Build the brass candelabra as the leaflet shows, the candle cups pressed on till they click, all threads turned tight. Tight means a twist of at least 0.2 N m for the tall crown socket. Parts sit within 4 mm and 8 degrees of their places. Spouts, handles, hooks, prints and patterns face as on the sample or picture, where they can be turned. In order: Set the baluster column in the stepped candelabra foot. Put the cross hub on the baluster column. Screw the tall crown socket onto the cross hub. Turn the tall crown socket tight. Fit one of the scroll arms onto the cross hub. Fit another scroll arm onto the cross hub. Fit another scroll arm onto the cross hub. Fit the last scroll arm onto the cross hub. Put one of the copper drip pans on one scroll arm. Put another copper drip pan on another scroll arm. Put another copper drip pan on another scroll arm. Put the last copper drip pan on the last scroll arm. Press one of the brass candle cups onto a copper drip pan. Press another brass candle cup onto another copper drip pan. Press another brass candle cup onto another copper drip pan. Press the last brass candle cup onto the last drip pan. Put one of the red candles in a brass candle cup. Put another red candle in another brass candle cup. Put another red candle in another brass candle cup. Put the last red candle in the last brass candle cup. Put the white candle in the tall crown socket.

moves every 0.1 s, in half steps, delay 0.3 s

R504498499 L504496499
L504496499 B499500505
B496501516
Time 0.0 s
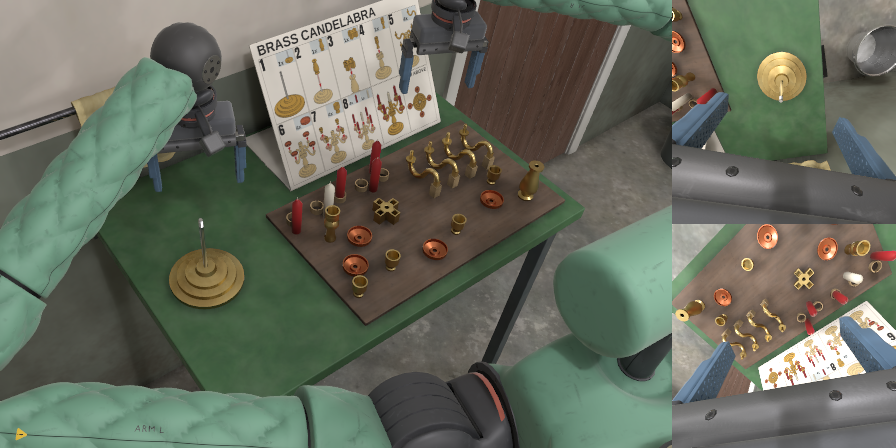C548 R556675493500600500403500476110e681641491 L462683434500600500403500476110e411673328

R500496496 B493501532
B490501546
B487502558
B486502564
B485502570
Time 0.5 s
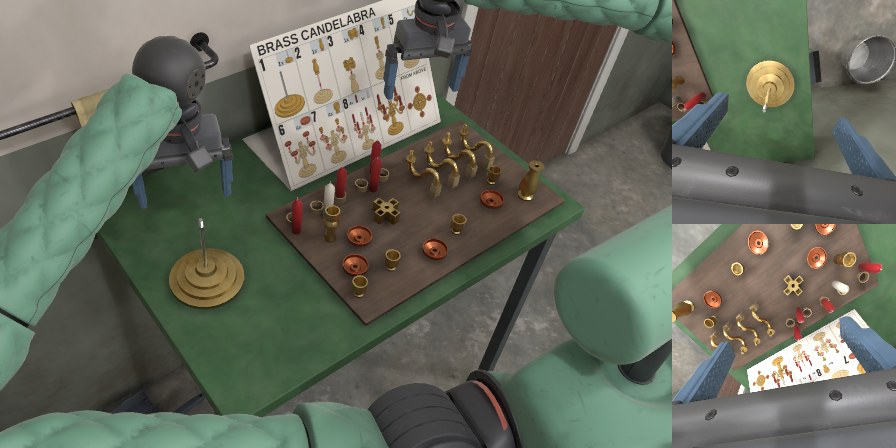C548 R549676489500600500404500472110e674641493 L458683425500600500404500472110e412674317

B485502570
B485502566
B487502557
B490501544
B493501531
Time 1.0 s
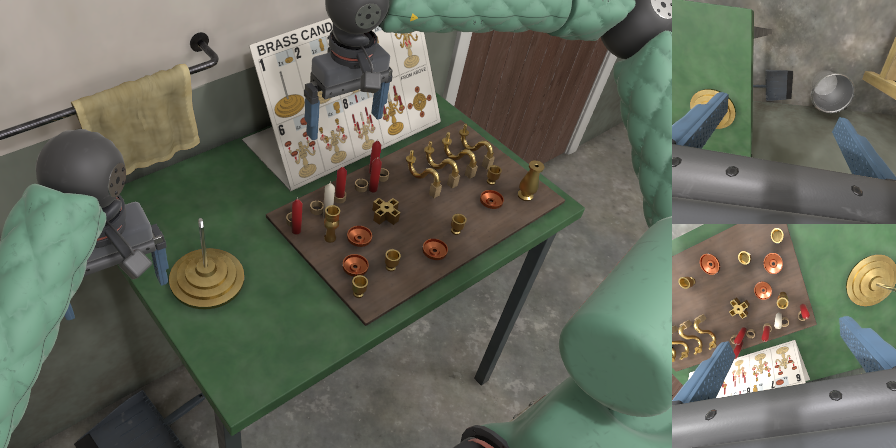C548 R513676460500600500415500447110e636641498 L442683375500600500415500447110e424673264

B497501514
hold
hold
hold
hold
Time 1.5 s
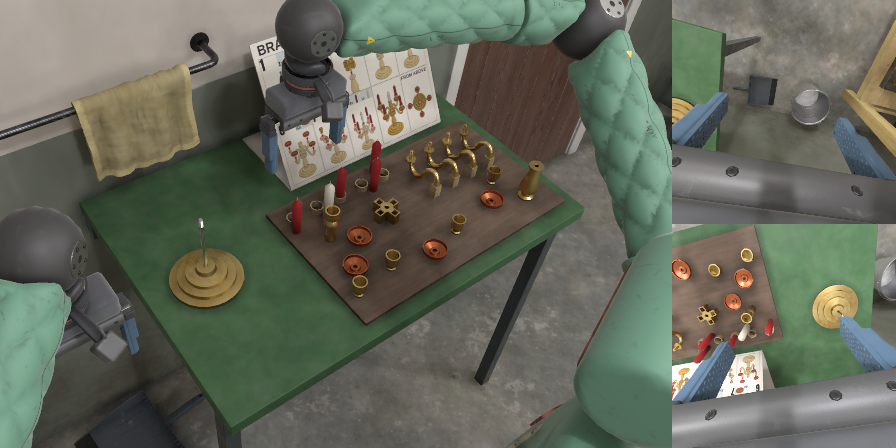C548 R500675445500600500422500438110e615642496 L440683351500600500422500438110e437673235

hold
hold
hold
R510478505
R520460508500502500500
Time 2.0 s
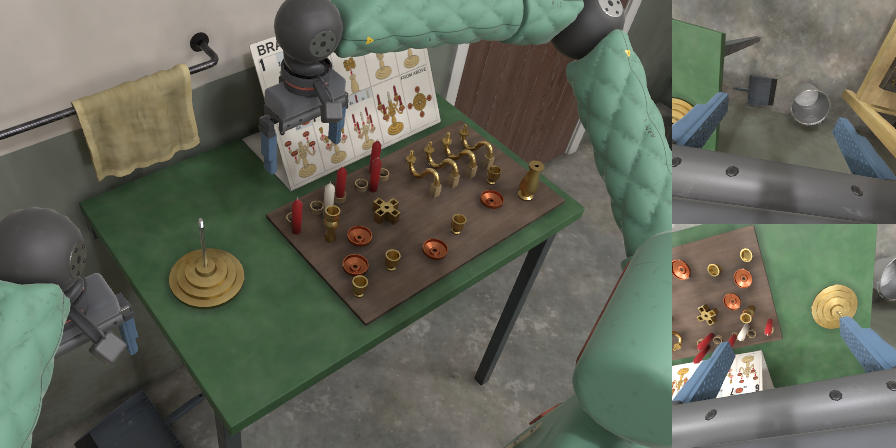C548 R500675444500600500422500438110e614641496 L440683351500600500422500438110e437673234

R546472519500504500500
R567500531500506500500e556514520
R584524543500508500500e578524527 L504496500
R590534548500508500500e585532528
R593540549500508500500e589540527
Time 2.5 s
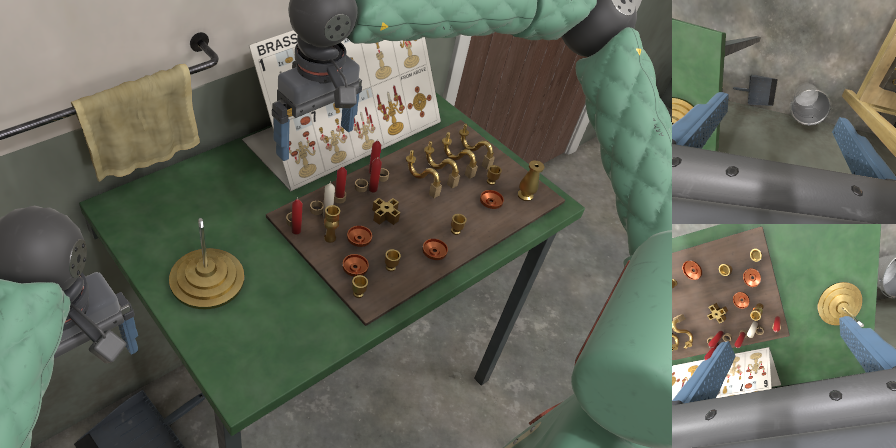C548 R507671448500600500421500439110e619640496 L440683351500600500422500438110e437673235

R595540548500510500460e594542523
R595538548500510500460e594542518
R596538548500508500460e595544514
R594538546500508500460e595544510
R597540549499510498471e596548505
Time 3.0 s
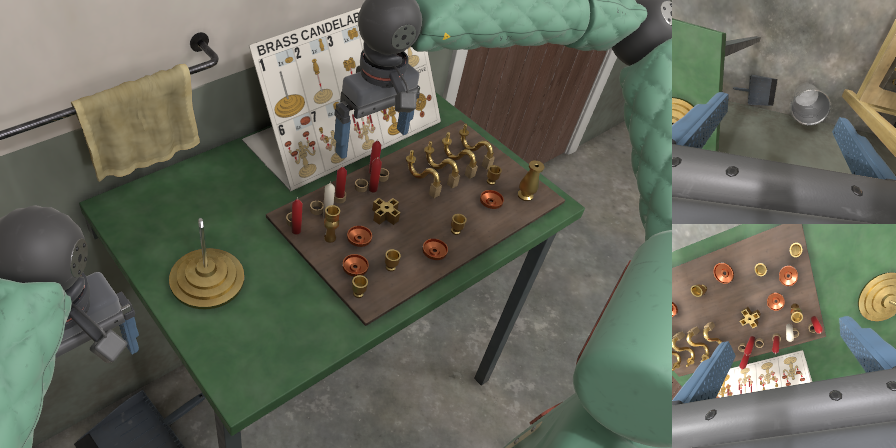C548 R530681461500600500416500446109e644648503 L440683352500600500422500438110e437674235

R595540548499510498500e592548500
R593540549500508500500e596548494
R593538549500508500500e596548490
R595538548500510500500e597552485
R596540548500510500500e597552479
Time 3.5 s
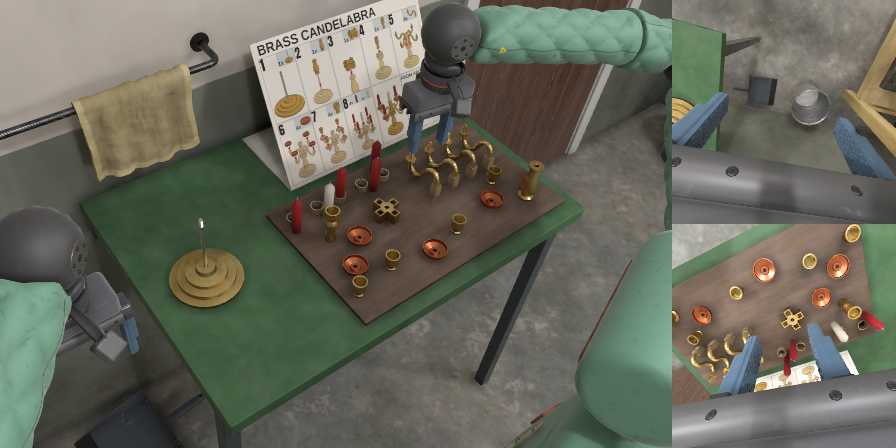C548 R555692474500600500412500453049e673660505 L440683352500600500422500438110e437674234

R594540546500508500500e593550474
R595540548502508499500e591552470
R595540548502508499500e589548465
R593538549500510500500
R593538549500510500500
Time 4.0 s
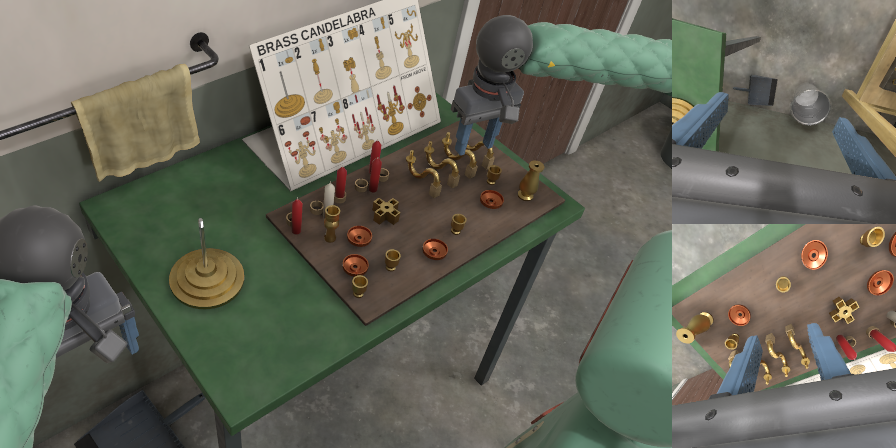C548 R580704487499600500408499460049e701673499 L440683352500600500422500438110e437674234

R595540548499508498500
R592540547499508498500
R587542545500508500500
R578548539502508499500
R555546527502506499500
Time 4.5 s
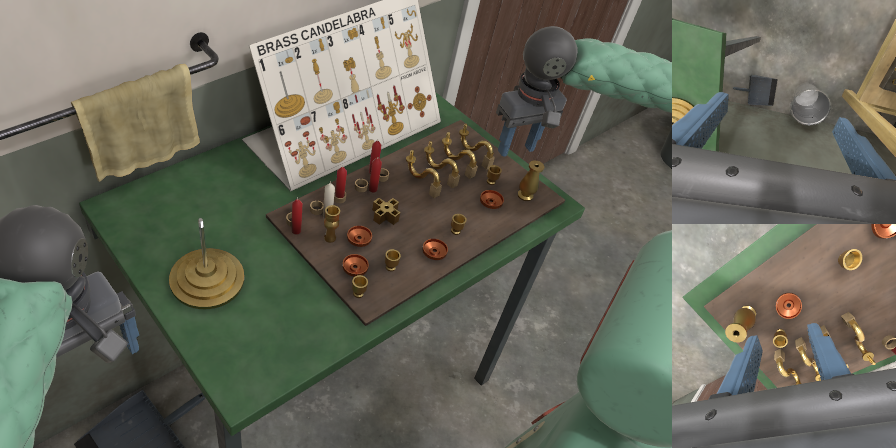C548 R602714499500600500405500467049e725687487 L440683352500600500422500438110e437674234

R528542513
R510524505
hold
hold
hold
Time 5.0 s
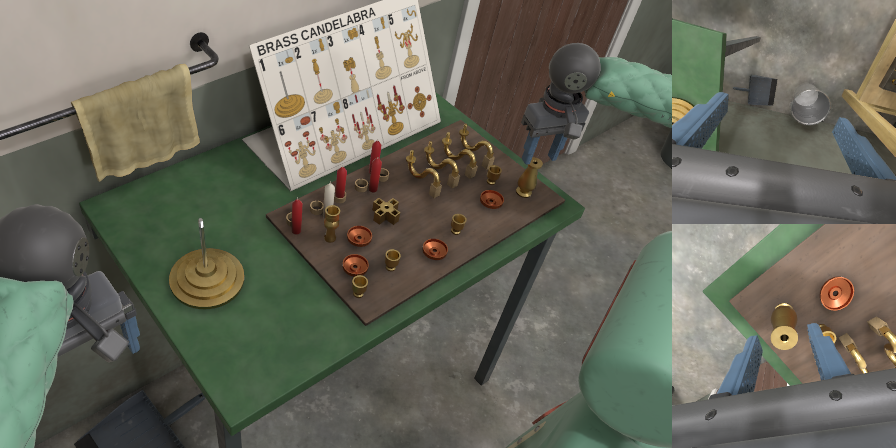C548 R619727508500600500404500473049e739696477 L440682352500600500422500438110e437674235

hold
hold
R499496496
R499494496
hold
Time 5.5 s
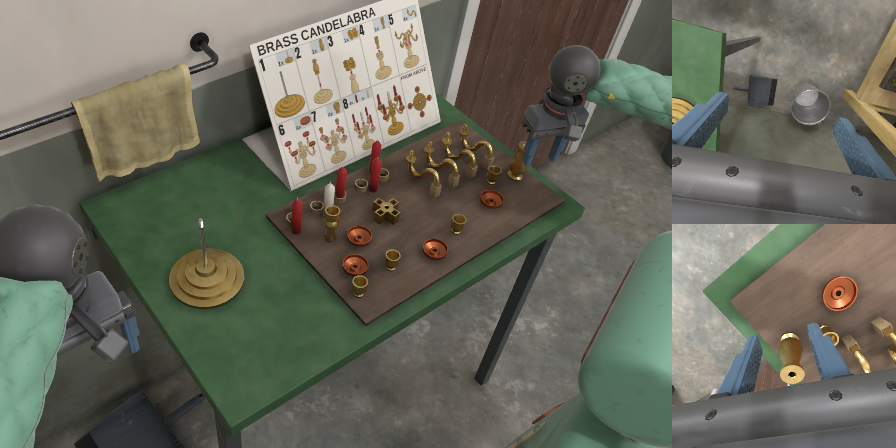C548 R620728508500600500404500473049e740696476 L440682352500600500422500438110e437674235

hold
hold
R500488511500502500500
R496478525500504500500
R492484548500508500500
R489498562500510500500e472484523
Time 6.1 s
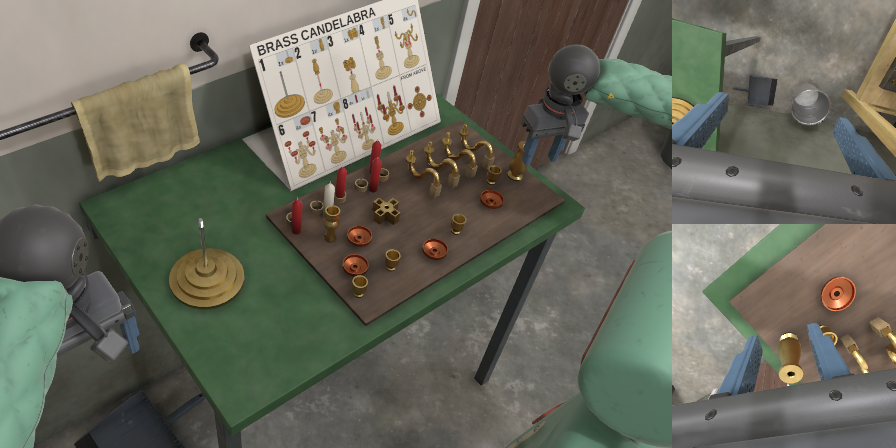C548 R619727508500600500404500473049e739696476 L440682352500600500422500438110e437674235

R488510555500508500500
R494514541502506499500
R498512518
R501502504501502502500
hold
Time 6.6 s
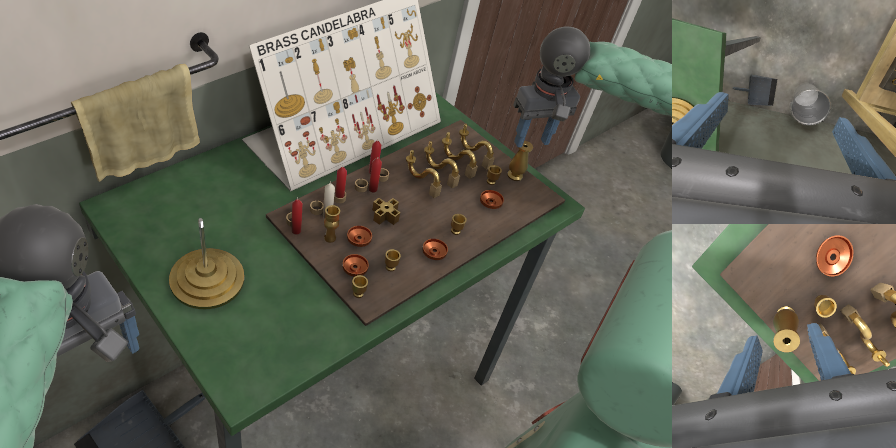C548 R617725519500600499402500479049e735693481 L440683352500600500422500438110e437674235

R501496497
hold
hold
R499516498
R499534498
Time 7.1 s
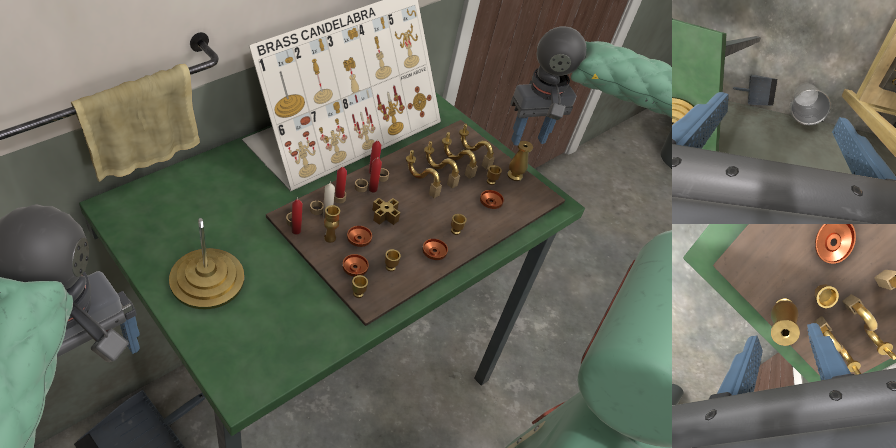C548 R617727523500600500402500481049e734694481 L440682352500600500422500438110e437674234

R502542499
R502538499
R501522497502498499500
hold
R499498498500500500500
